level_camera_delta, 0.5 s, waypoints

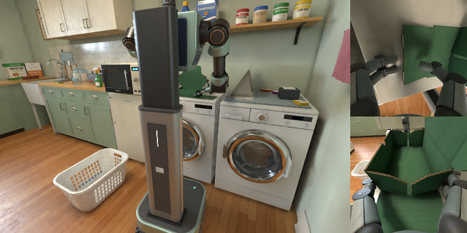R 197 312 1416, -78 41 48, 52 -3 86, 126, tips 0 -74 145, 12 79 144, -12 75 145. L -90 326 1585, 28 96 -2, 81 -25 -54, 40, tips 0 29 129, 12 -28 130, -12 -28 130. Base. Camera 1195, -1 35 94, 100 3 0

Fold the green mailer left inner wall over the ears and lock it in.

R500501500500500500492t500508503i500496502m500492503 L519509484493500503499t500500500i500500500m500500500 B500500500
